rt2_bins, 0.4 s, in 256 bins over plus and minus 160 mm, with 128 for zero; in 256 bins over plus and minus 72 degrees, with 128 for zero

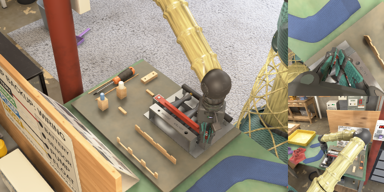R 686 -185 97, -1 0 -100, 36 -93 -1, 9. Camera 1481 71 1108, -59 -37 -72, -54 84 1

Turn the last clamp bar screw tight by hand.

0 128 126 128 128 128 103 255
